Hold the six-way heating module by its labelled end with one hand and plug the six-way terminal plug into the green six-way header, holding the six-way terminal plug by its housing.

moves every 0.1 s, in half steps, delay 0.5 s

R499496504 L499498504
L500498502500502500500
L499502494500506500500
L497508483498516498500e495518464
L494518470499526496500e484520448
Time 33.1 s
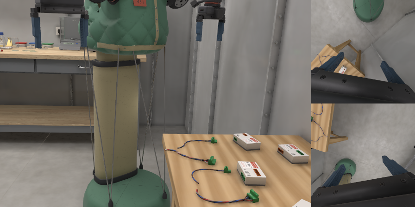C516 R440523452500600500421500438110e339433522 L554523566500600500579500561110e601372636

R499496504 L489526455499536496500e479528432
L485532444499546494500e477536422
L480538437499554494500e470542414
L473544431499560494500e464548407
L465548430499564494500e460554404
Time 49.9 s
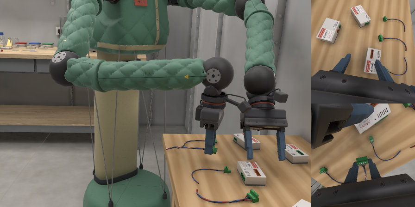C516 R541591448500600500467500406030e427544505 L574588430500583444400500500071e591486576

R516512422500472500500 L460510508500500500494
R534524431498474500500 L475518513e471534492
R544526456496480499500 L492524517e476536495
R547520487498488500500 L498526518
R544512507 L496524518
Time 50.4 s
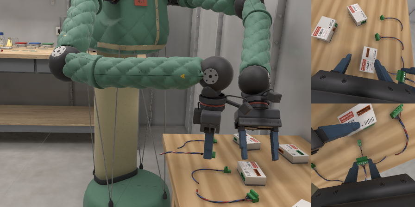C516 R538589435500600500482500402030e428539502 L569588431500583444400500500066e590485575

R534506513 L497516516
R520502510498500500500 L498506512
L498500508
hold
L499494504500500500460
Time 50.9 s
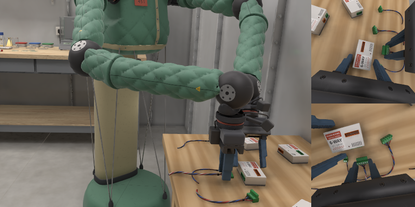C516 R549596423500600501500501400030e447534500 L564596433500583444400500500062e588487574

L499494504500500500460
L499494506498500500460
L499494506498500500490
L499494504500500500490
R502494502 L497496504500500500490
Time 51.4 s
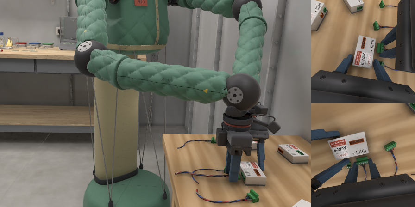C516 R551597423500600500500500400030e449534501 L564598434500583444400500500062e588488574

hold
hold
L499494506
hold
R499496504
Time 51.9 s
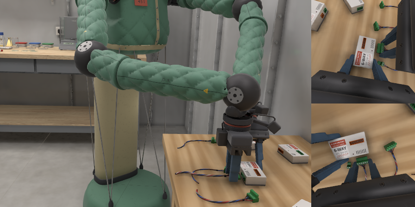C516 R551597424500600500500500400030e449534501 L565598434500583444400500500050e588488574

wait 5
R501496504
hold
hold
hold
R505496503
R510496502500498498500
R510496502
R507496504 L497492504500502500500
R507496504 L495492505500504500500
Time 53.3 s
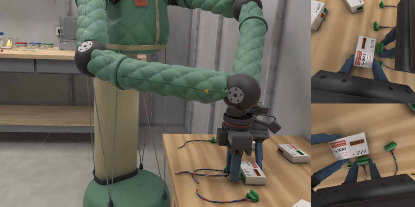C516 R551597424500600500500500400030e449534501 L564598434500583444400500500050e589488574

R509496504498500498500 L491494504498506502500
R513496505 L487494505498508502500
R517496506 L482492507500510502500
R520496504 L476492505499512504500
R522496504499498494500 L473492505499514504500
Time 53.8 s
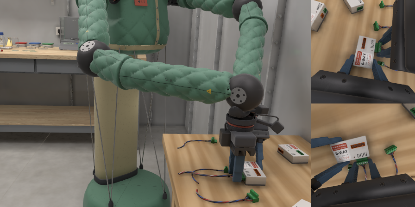C516 R553597424501600500501500400030e451534501 L565598434499583445400500501050e589488574

R522496504 L468492506499514504500
R521496506 L466492507499514506500
R523496509 L466494507
L468494506499510506500
L468492506499510506500
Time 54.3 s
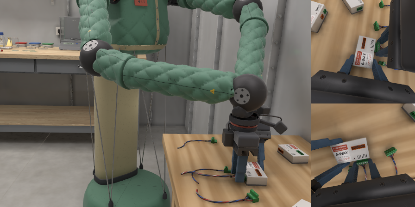C516 R555597423500600500501500400030e453533501 L566598434498583444400500503050e589489575

L471492504
R513496509499500496500 L474492505499504506500
R507496507 L481492504499498504500e475526493
R500496508500500498500 L487492503500494502500
R496496507 L495492503500490502500
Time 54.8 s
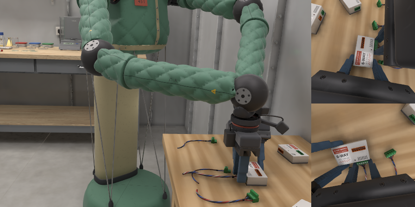C516 R556597423501600500501500400030e454533501 L565598434497583444400501506051e590490575

R494496507500500500500 L501494504498492500500
R495496505500500502500 L505494503498494498500e482538498
R495496505 L505494503500494498500
hold
L506494501
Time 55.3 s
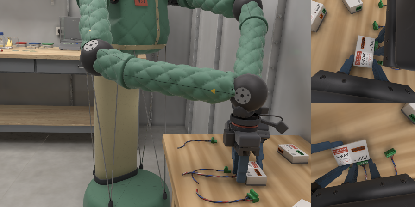C516 R556597423501600500501500400030e453533501 L565598434499583444400500502051e589488575

hold
hold
R497496504 L502494502498500500500
R501496504500500500510 L500494502498502500510
R501498504500500500506
hold
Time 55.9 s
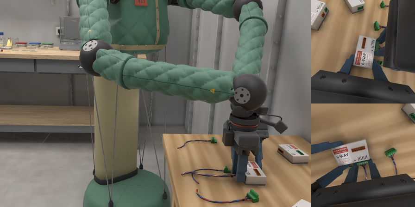C516 R555597423501600500501500400030e453533501 L564598435500583445400500499050e589488575

hold
R497494504 L497492504
R496484499 L498484502
R491472494500500500506 L498472498500500500504
R481450484e513470486 L498452491
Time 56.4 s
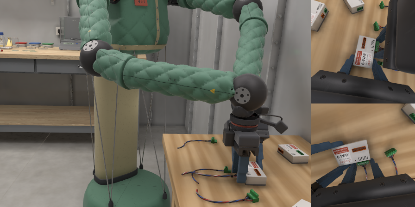C516 R556597424501600500500500400040e453533501 L565598434500583444400500500059e589489575

R469434473500500500513 L499436484500500500508
R462428464 L498428477
R462434464500500500503 L497430475e467508483
R473452472 L499448484e468512485
R485468485 L500464490e471520490
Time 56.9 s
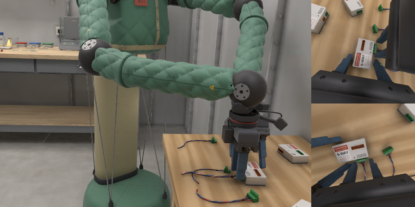C516 R554594422501600500501500400037e452533501 L564594433500583444400500500064e589488575

R491482494 L502480498
L499490504498500500503
hold
hold
L499494504500500500500
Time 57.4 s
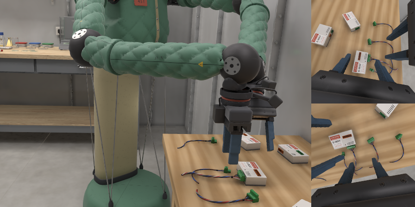C516 R545578413501600500501500400052e447524495 L564579426500583444400500500072e588481573

hold
hold
hold
hold
hold
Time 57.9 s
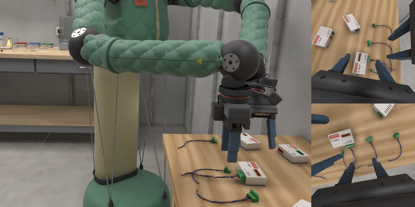C516 R545578413501600500501500400052e446524495 L564578426500583444400500500075e588480573

hold
hold
hold
hold
hold
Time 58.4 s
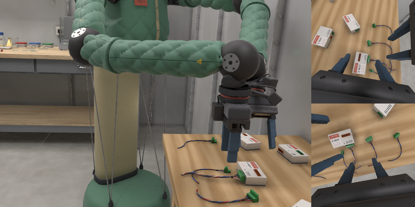C516 R545578413501600500501500400052e446524495 L564578426499583444400500500075e588480573

hold
hold
hold
hold
hold
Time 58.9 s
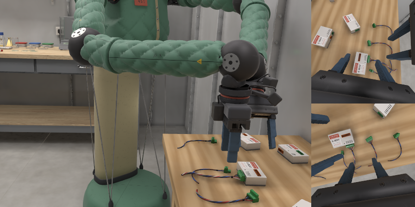C516 R545578413501600500501500400052e446524495 L564578426500583444400500500075e588480573

done
